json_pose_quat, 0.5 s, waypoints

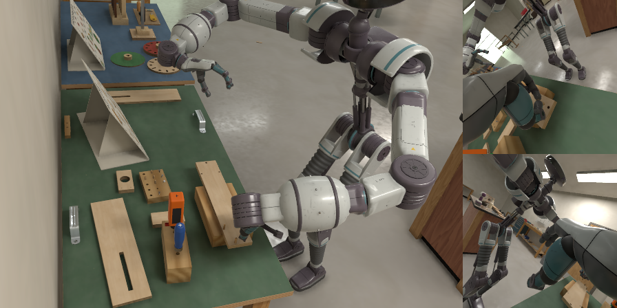R 454 -328 1036, -39 51 -77, -44 63 64, 96, tips 21 0 153, 29 117 155, 6 117 154. L 702 306 910, 5 -16 -99, 76 65 -7, 0, tips 24 -46 133, 28 -69 135, 9 -55 79. Base. Camera 1322 1001 1888, -48 -64 -60, -85 51 13
{"right": {"position": [0.454, -0.328, 1.036], "rotation": [0.116, 0.285, -0.896, -0.319], "gripper": 0.096, "thumb": [0.021, 0.000, 0.153], "index": [0.029, 0.117, 0.155], "middle": [0.006, 0.117, 0.154]}, "left": {"position": [0.702, 0.306, 0.910], "rotation": [0.054, 0.416, 0.906, -0.063], "gripper": 0.000, "thumb": [0.024, -0.046, 0.133], "index": [0.028, -0.069, 0.135], "middle": [0.009, -0.055, 0.079]}, "base": [0.000, 0.000, 0.000]}

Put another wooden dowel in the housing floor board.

{"right": {"position": [0.454, -0.329, 1.035], "gripper": 0.097, "thumb": [0.021, -0.001, 0.153]}, "left": {"position": [0.703, 0.305, 0.891], "rotation": [0.051, 0.416, 0.906, -0.061], "thumb": [0.024, -0.051, 0.131], "index": [0.028, -0.065, 0.133]}}
